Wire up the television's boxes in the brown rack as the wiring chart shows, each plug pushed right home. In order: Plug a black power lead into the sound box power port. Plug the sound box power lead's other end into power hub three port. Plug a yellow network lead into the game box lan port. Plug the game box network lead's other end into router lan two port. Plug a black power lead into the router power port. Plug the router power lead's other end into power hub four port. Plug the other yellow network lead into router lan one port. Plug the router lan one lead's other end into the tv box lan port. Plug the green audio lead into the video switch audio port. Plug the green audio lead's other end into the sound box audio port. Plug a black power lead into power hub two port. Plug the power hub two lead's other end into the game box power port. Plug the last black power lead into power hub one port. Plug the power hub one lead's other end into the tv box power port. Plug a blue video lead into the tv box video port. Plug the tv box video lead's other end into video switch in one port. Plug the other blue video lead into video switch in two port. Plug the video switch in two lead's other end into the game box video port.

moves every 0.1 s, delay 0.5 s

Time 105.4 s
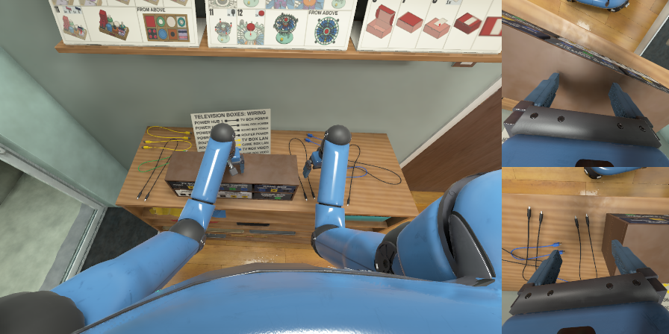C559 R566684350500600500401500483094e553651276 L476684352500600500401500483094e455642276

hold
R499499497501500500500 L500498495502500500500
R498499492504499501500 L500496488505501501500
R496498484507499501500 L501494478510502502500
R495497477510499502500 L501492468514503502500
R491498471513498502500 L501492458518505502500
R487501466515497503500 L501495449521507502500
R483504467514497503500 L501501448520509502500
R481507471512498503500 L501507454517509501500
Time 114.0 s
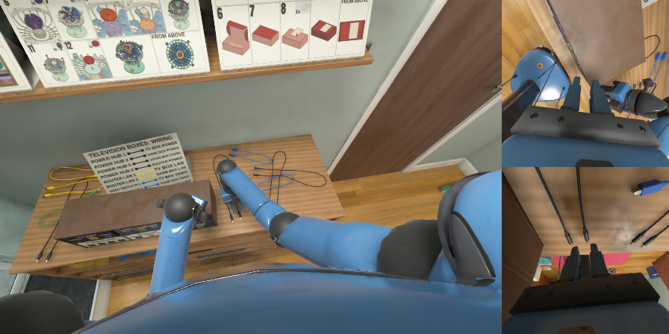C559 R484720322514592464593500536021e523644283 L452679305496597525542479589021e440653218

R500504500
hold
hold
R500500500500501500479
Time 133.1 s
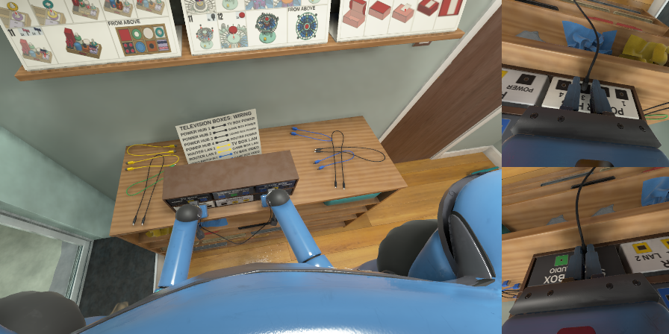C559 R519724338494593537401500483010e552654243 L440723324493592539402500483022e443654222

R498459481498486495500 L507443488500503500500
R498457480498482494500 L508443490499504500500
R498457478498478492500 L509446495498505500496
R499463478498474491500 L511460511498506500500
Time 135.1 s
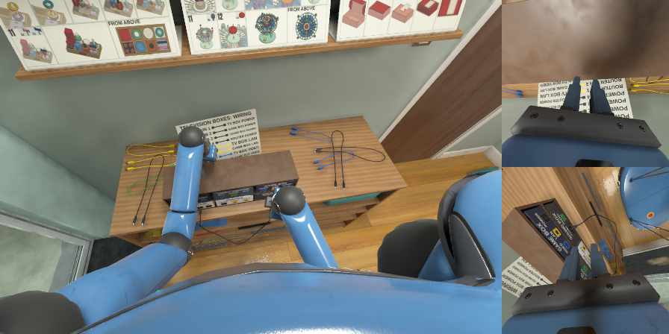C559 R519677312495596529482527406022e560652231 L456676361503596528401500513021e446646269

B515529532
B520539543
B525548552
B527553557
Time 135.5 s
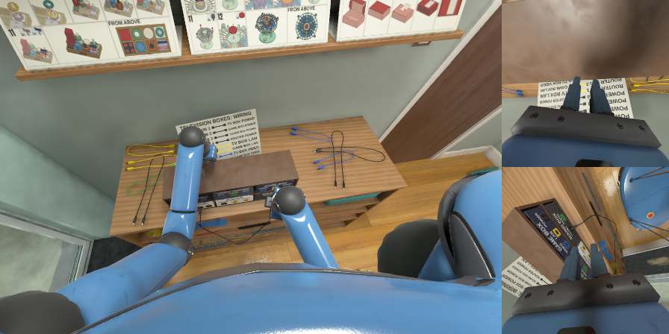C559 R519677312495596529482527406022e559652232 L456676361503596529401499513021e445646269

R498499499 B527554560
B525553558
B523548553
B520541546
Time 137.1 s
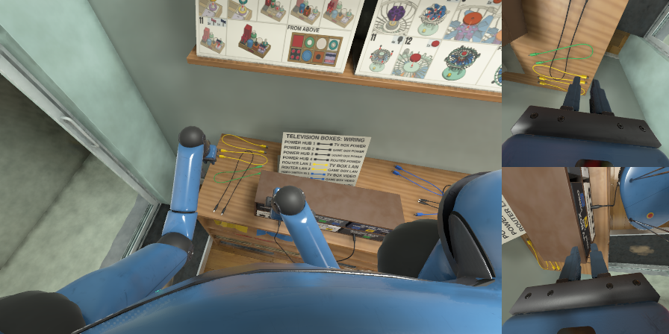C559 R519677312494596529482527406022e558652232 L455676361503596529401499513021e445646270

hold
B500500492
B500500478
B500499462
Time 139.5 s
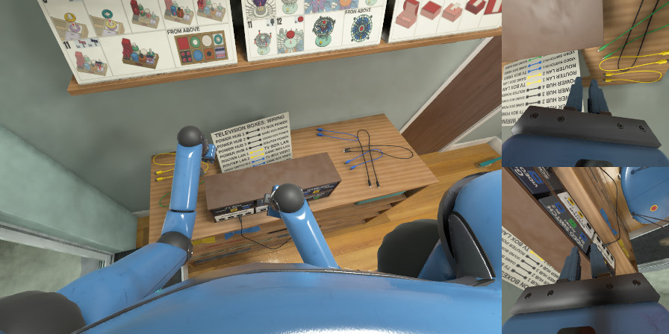C559 R515674316491595531472528408022e557653237 L454677364505595531401500515015e445646270

R469464526499517521500 L484497519509503498500
R472464524499515520500 L484497517509502499500
R476467520499512518500 L485497515507501499500
R480472515498510515500 L487497513506501499500
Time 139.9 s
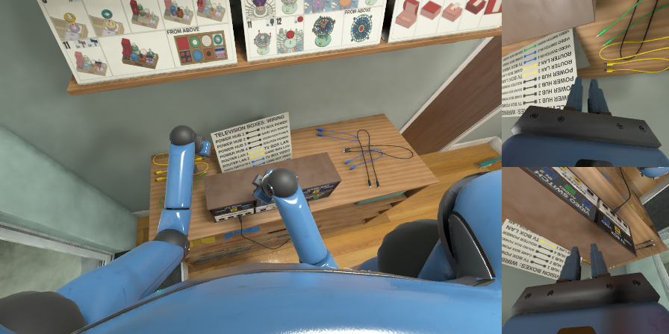C559 R502663328476589539443519420022e550654249 L449676372510591541402502520015e443645271

R485477512498508512500 L490497510505501500500
R489482508499505509500 L492497506504501500500
R494490504500503505500 L495498503
R498496501 L499500500501500500500
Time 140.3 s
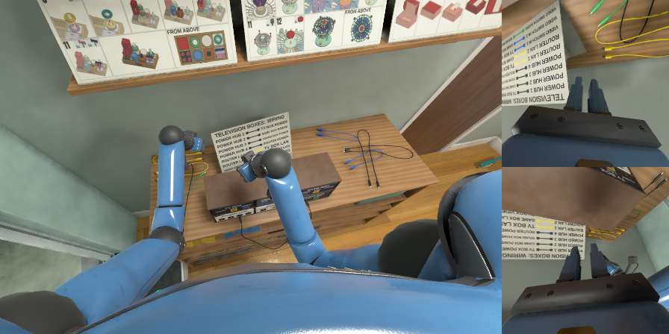C559 R488647339460579546422498437022e542653262 L442675380514585551403501524015e439644273

hold
hold
hold
hold
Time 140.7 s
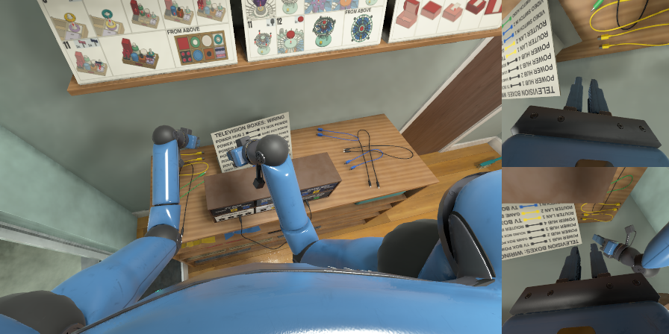C559 R482638344453573549418483446022e539652267 L438674384515581556403500526015e438644273

R500501500 L500501500
R500506500e500506501 L500505500e500506500
R500512499e500513501 L500512500e500513500
R500517499e499518501 L500517500e500519500
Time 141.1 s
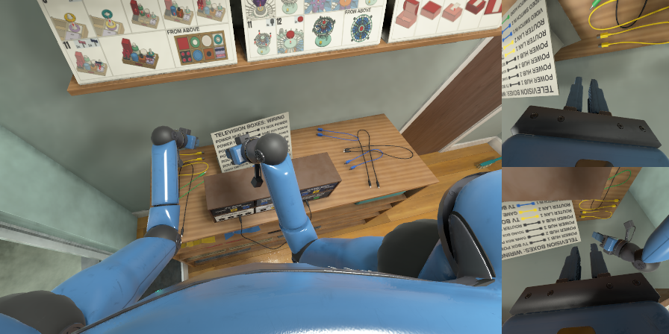C559 R482638344453573549418483446022e539652267 L438674384515581557403500526015e438644273

R500522500e501520499 L500522500e500521500
R500527501e502522496 L500527500e500522499
R500524500e501521498 L500525500e500521499
R500520499e500520500 L500520500e500520500
R500519499e500520501 L500518500e500520500
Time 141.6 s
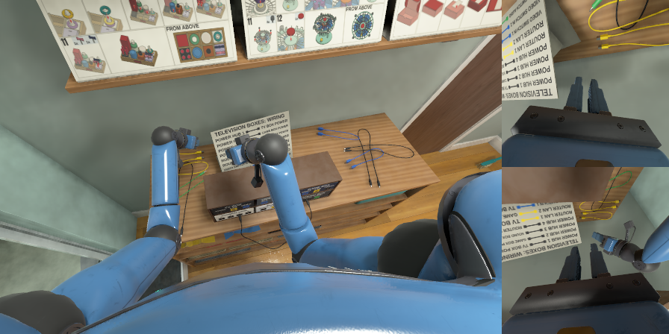C559 R482638344453573549418483446022e539653267 L438675384515581557403500526015e438645273

R500520500e500520501 L500519500e500521500
R500520500e500521501 L500520500e500521500
R500520500e500521501 L500520500e500521500
R500521500e500521500 L501521499e500521499
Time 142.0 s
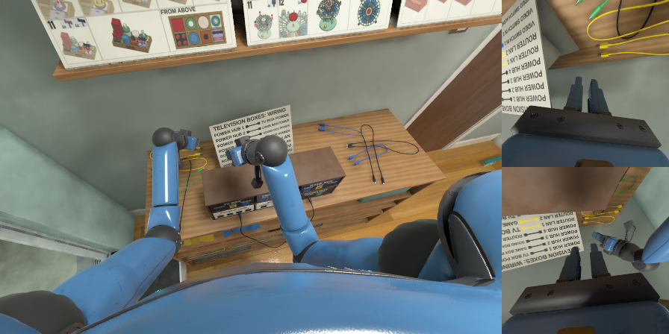C559 R482640344453573549418483446022e539653266 L438676384515581557403500526015e438645273

R500520500e500520501 L501520499e500521500
R500521500e500520500 L500520500e500520500
R500520500e500520501 L500519500e500520500
R500520499e500520501 L500520500e500521500
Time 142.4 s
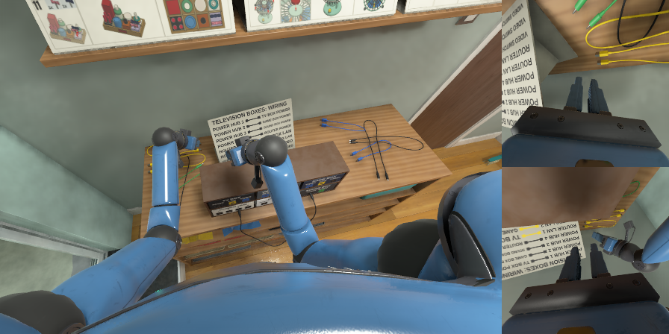C559 R482639344453573549418483446022e539654266 L438676384515581557403500526015e438645273

R500517499e499520502 L500518500e500521500
R500513500e497519505 L500514500e500520501
R500507500e498511505 L500507500e500512501
hold
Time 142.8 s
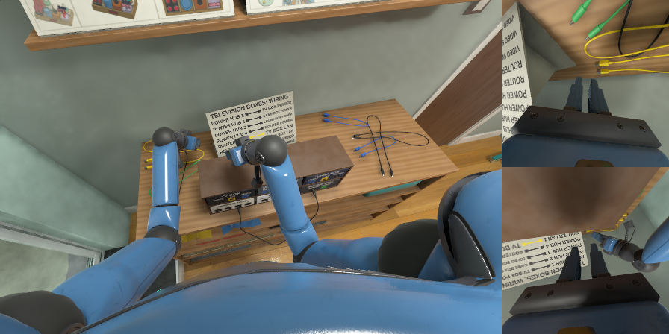C559 R482640344453573549418483446022e539654266 L438676384515581557403500526015e438645273

hold
hold
hold
hold
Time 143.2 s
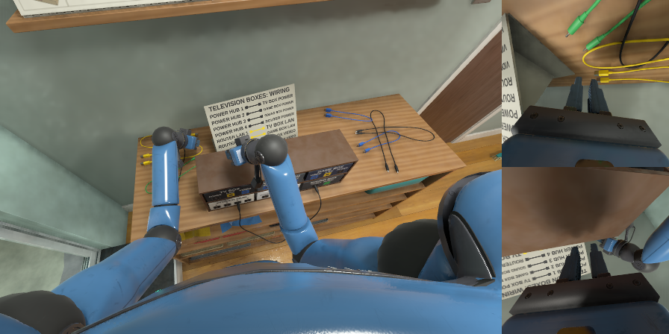C559 R482638344453573549418483446022e538652268 L438674384515581557403500526015e438644273

L503508503
L507516505
L508519506
L507519506
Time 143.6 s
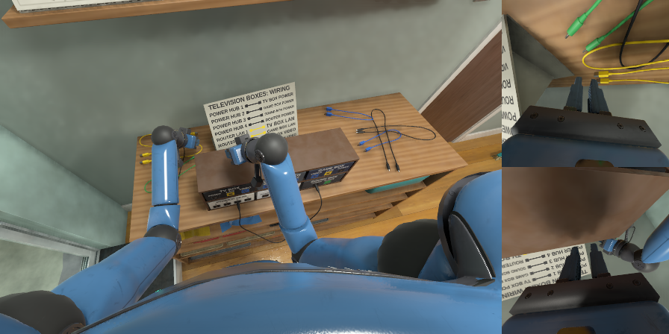C559 R482638344453573549418483446022e538652268 L438674384515581557403500526015e438644273

L505519504
L502519501
L500515500
L500509499
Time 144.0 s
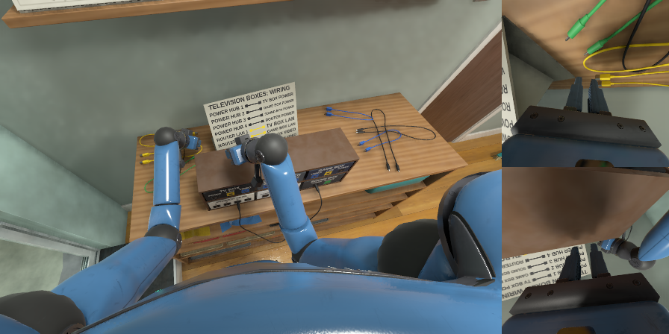C559 R482638344453573549418483446022e539652267 L440679386515581557403500526015e439644274

hold
hold
L500500500500499500485
hold
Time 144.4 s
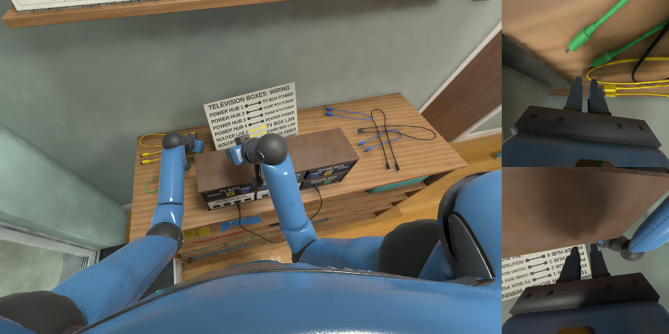C559 R482638344453573549418483446022e539652267 L441687387515581557403500526015e439644274

L500500500500500500500
hold
hold
hold
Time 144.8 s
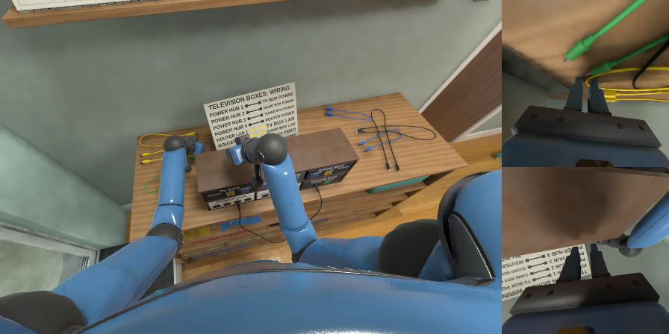C559 R482638344453573549418483446022e539652267 L441689387515581557403500525015e439644274

hold
hold
L498488500
L496475499
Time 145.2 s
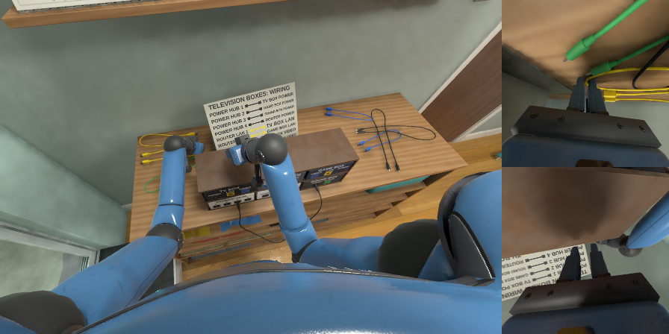C559 R482638344453573549418483446022e539652267 L441689387515581557403500525002e439644274

L495465498501500500500
L494459498501500499500
L494456498502500499500
L494456497503500499500
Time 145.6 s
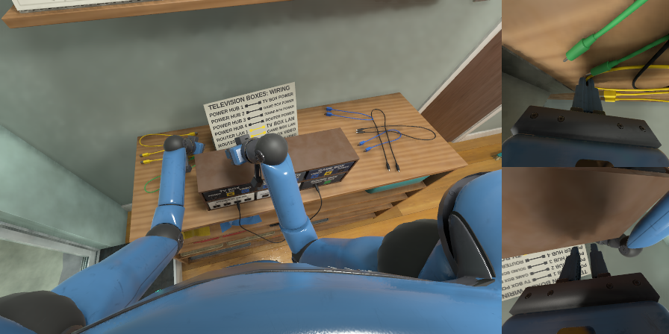C559 R482638344453573549418483446022e539652267 L441688387515581557403500525002e439644274

L495456497504500499500
L495456496505500498500
L495456496505500498500
L495456495505500498500
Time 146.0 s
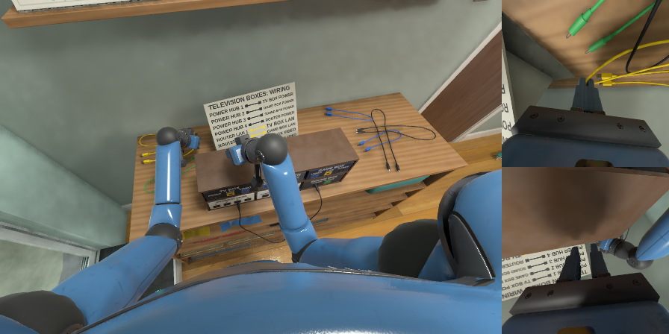C559 R482638344453573549418483446022e539652267 L439672386515580558403500525002e438643275

L496456495506500499500
L497456495506501499500
L497457494506501498500
L497460494506500498500
